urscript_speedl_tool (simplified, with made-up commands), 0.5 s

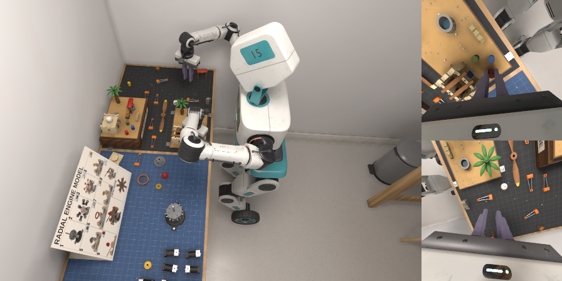R -81 1144 1125, 0 100 0, -89 0 46, 24. L -31 1274 773, 0 100 0, 84 0 -54, 15. Base. Camera 1314, 4 85 53, 100 -4 0

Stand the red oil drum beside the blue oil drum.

right: speedl(in_tool([0.000, 0.000, 0.000, 0.00, 0.00, 0.00]), a=5)
right: rq_move(206)
left: speedl(in_tool([0.000, 0.000, 0.044, 0.00, 0.00, 0.00]), a=5)
left: rq_move(238)
set_base([0.000, 0.000, 0.000])
